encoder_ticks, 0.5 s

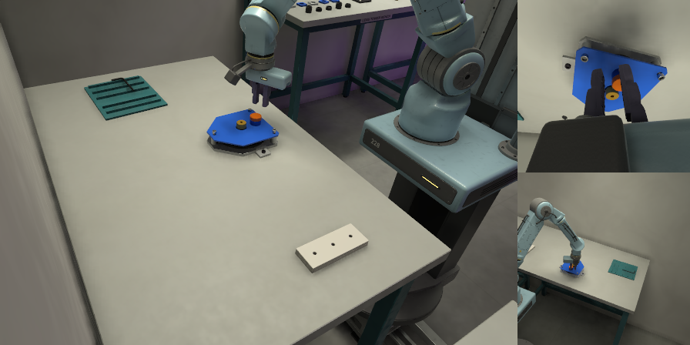R joints 15 32 -21 116 10 41 91, 445 -234 78, 0 1 -100, -47 88 0, 17. Torso joints 530. Base. Camera 924 502 543, -44 -65 -62, -85 52 6
2220,2416,1804,3368,2161,2514,3079,17,530,0,0,2048

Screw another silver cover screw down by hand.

2307,2390,1946,3379,2028,2500,2682,16,530,0,0,2048
